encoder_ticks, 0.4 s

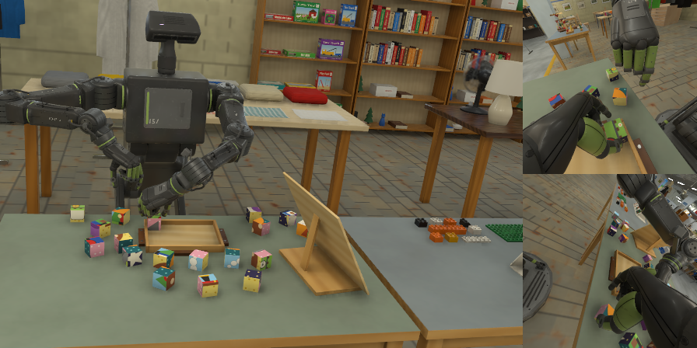R joints 78 67 -81 128 92 -55 -12, 365 -160 103, 1 -1 -100, 34 94 -1, 33, tips 15 14 124, 15 80 125, 6 44 75, -10 40 66, -21 39 60. L joints 77 -2 -81 40 119 -82 -49, 476 -88 58, -44 4 -90, 8 100 0, 29, tips 15 -16 125, 14 -77 126, 6 -44 69, -10 -41 62, -22 -40 56. Torso joints 322. Base. Camera 2011 -310 742, -89 32 -33, 30 95 11
2936,2814,1131,3506,3094,1417,1911,33,15,14,124,15,80,125,6,44,75,-10,40,66,-21,39,60,2928,2027,1122,2506,3404,1112,1491,29,15,-16,125,14,-77,126,6,-44,69,-10,-41,62,-22,-40,56,322,0,0,2048

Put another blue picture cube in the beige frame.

2938,2813,1132,3506,3095,1415,1913,33,15,14,124,15,80,125,6,44,75,-10,40,66,-21,39,60,2963,2154,1125,2696,3411,1180,1633,34,15,-13,125,15,-80,126,6,-44,74,-10,-40,65,-22,-40,58,321,0,0,2048
